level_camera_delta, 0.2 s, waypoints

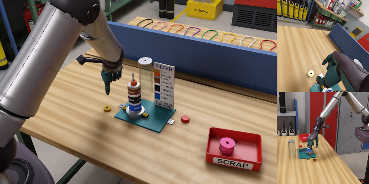R -150 647 935, -10 99 -1, -10 0 99, 26, tips 15 19 124, 15 75 125, 6 43 74, -10 40 66, -21 39 60. Base. Camera 762, -3 59 81, 100 5 0

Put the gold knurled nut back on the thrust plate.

R489561503502488490501t500500500i500500500m500500500r500500500l500500500 B500500500
